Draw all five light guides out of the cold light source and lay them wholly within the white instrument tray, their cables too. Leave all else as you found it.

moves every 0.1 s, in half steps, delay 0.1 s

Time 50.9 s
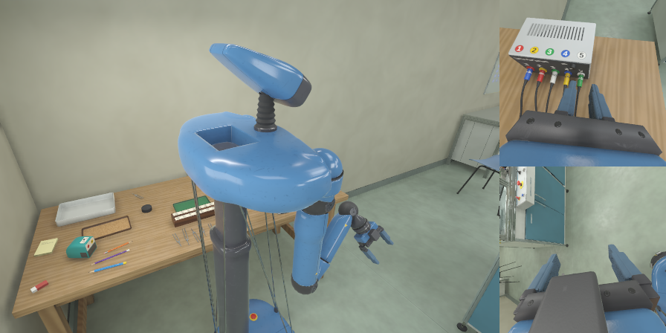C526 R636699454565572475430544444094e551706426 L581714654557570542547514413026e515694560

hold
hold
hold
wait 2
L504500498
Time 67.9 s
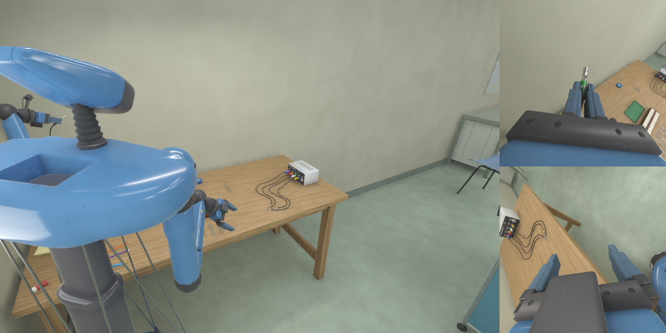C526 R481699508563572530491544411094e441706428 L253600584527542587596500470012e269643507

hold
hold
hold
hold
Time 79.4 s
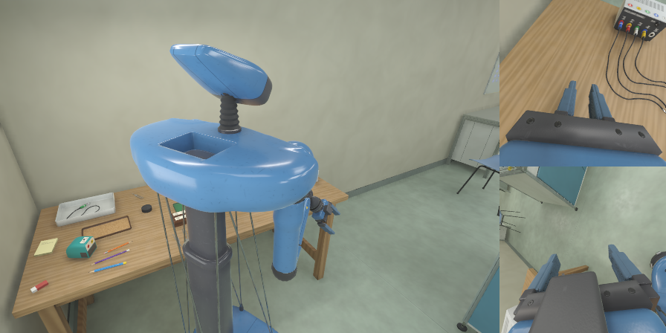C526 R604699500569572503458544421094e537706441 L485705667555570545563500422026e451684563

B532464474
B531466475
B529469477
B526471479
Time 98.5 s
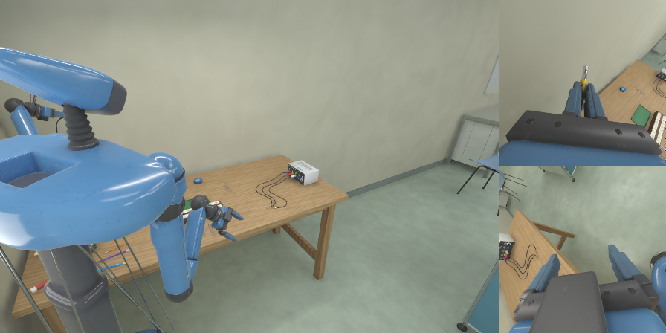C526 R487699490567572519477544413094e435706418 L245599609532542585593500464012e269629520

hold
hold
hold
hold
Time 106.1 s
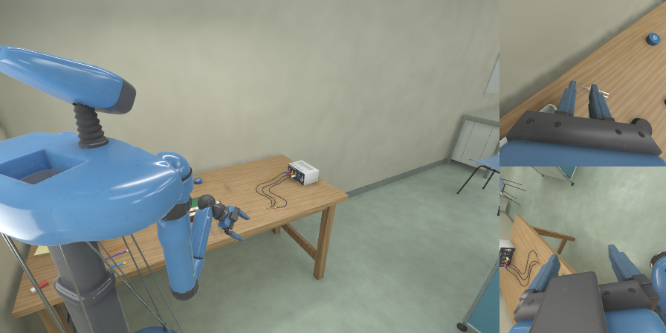C526 R497699491568572516473544415094e442706420 L300704625527571565593500462026e319685518

B523486480
L503500500 B525485478
B528484476
B530482474
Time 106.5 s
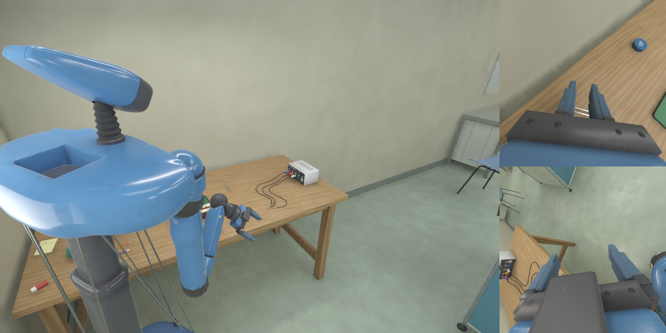C526 R512699490569572511467544417094e452706424 L324704637531571563590500456026e335685530

B532480473
B533479471
B535479470
B536478468
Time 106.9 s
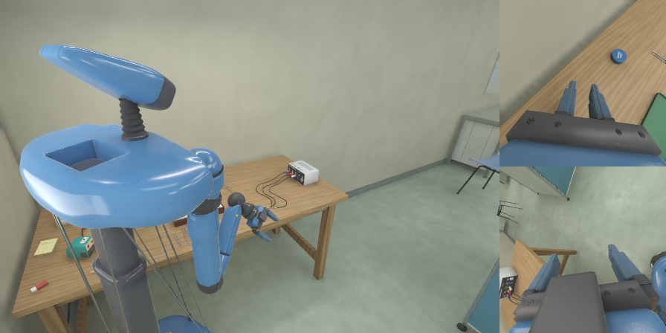C526 R532699488569572505460544420094e466706427 L358704651536571560586500448026e359685543

B538477467
B539476467
B540475466
B540475465
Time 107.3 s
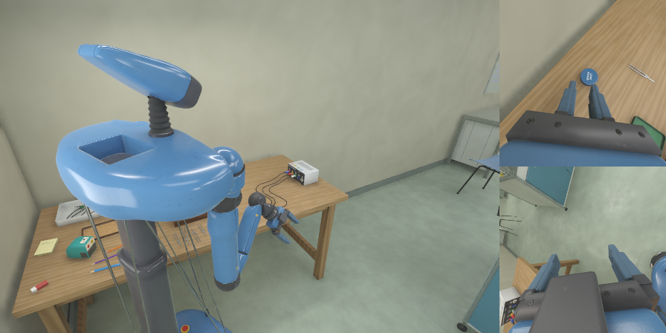C526 R554699484570572498452544424094e483706430 L398705664542571556580500440026e388685556

B540475465
B540475465
B540475465
B540475465
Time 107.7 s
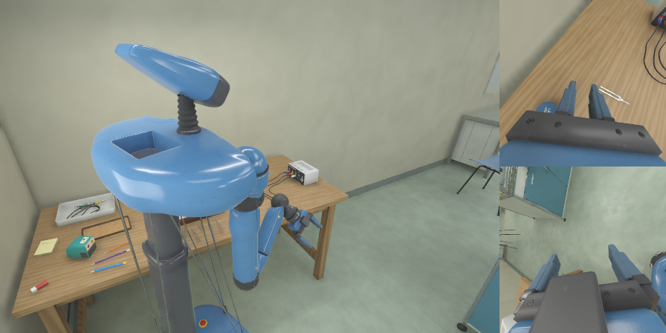C526 R574699477569572491445544429094e496706430 L436704671547571552574500433026e412685563

B540476466
B539477467
B538477467
B536477468
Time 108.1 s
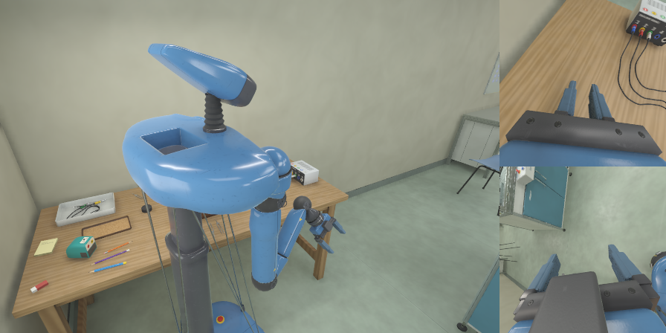C526 R599699467567572483437544436094e517706429 L484705676553571546565500424026e452685572

B535478470
B533480472
B532481472
B530482474
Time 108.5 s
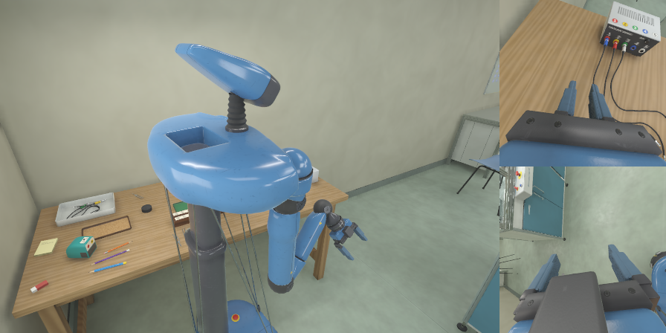C526 R614699458566572478432544441094e528706427 L516704676557571542559500419026e473685575

B527483476
B525485478
B523486480
B520488483
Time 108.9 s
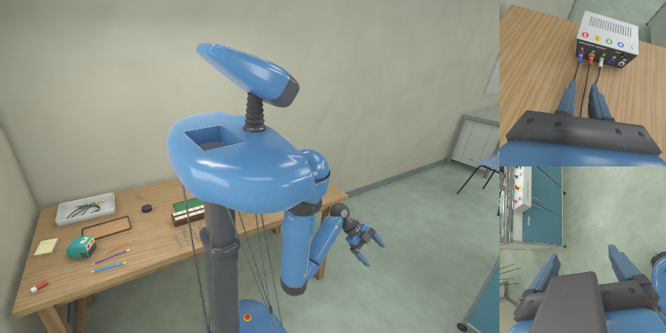C526 R627699449564572473428544446094e540706425 L546704673559571537553500415026e496685576

B517490485
B515492487
B512493490
B509495493
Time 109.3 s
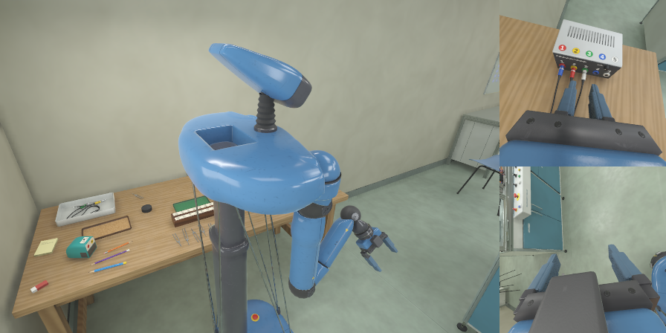C526 R635699443563572471426544450094e547706422 L563704671561571535549500413026e510685575

B506496495
hold
hold
hold
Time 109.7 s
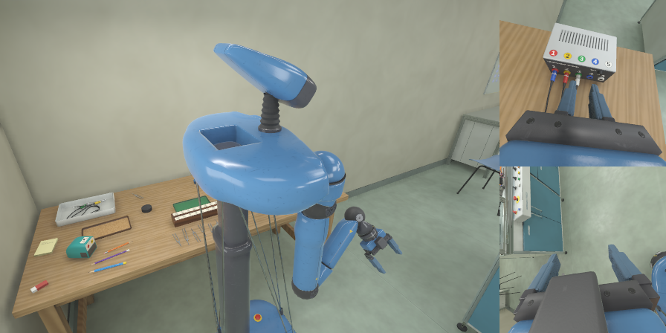C526 R638699441563572470425544451094e550706421 L568704670561571534548500413026e515685575

hold
hold
hold
hold
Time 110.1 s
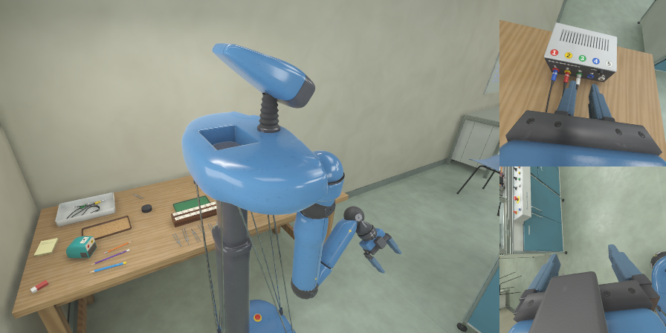C526 R637699441563572470425544451094e550706422 L568704670561571534548500413026e515685575

hold
hold
L506518505
L516536512
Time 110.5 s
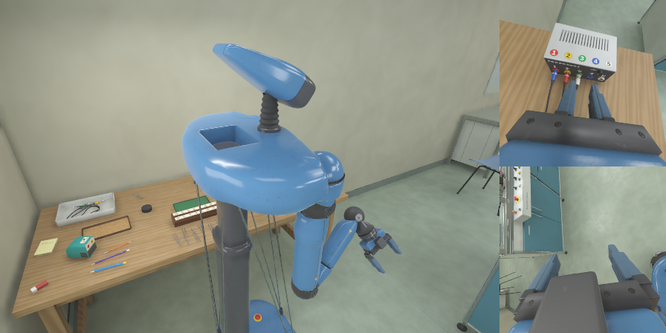C526 R637699441563572470425544451094e550706422 L568706670561571534548500413026e515685575

L524552515
L527560518
L528566519
L527564521501502498500
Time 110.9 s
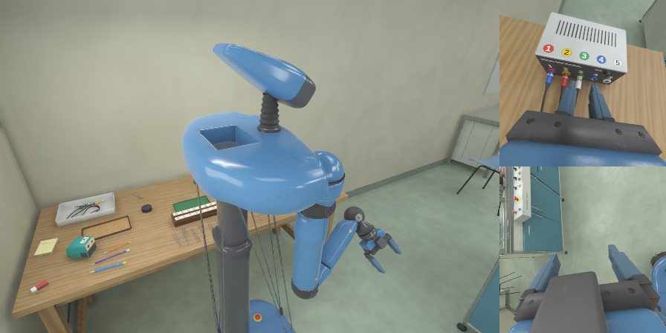C526 R637699441563572470425544451094e550706422 L574719674562571534548500412026e518683577

L524556518
L519546514
L512532511
L508520507
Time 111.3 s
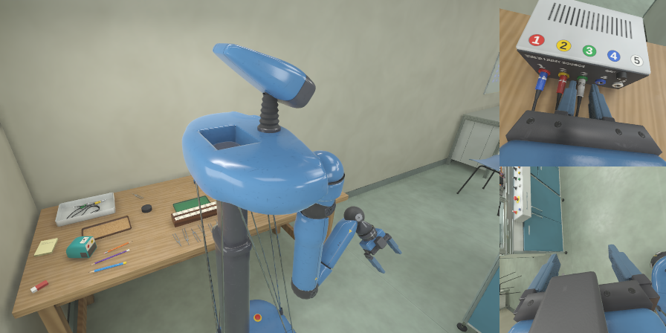C526 R637699441563572470425544451094e550706422 L579729678562571533547500412026e520679581

L503510503
L502502501
hold
L500498500500500500474
hold
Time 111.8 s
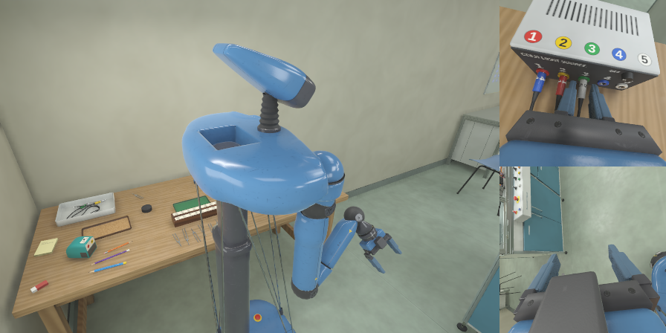C526 R637699441563572470425544451094e550706422 L579731678562571533547500412026e521677583

hold
hold
hold
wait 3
L487500491
